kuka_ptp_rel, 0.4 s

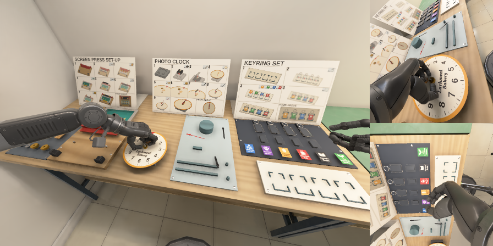R joints 94 78 -60 100 -76 93 -26, 497 -378 973, 55 67 -50, -32 -38 -87, 10, tips 15 35 124, 23 59 125, 6 59 125, -10 41 66, -22 39 60. L joints 126 72 -121 116 111 -45 -27, 451 242 840, 1 -2 -100, -49 87 -2, 12, tips 18 -28 106, 18 -66 108, 6 -43 74, -10 -40 66, -22 -39 59. Torso joints 170. Base. Head 10 32. Camera 173 15 1255, 72 15 -67, 17 -99 -3

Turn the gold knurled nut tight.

R: PTP_REL {A1 2.23, A2 0.26, A3 -2.19, A4 0.07, A5 0.45, A6 -0.23, A7 0.00}
R: GRIP(9.2)
L: PTP_REL {A1 -2.72, A2 2.08, A3 4.81, A4 11.59, A5 -35.79, A6 -6.26, A7 55.79}
L: GRIP(12.4)
SET_torso({t1 -1.3})
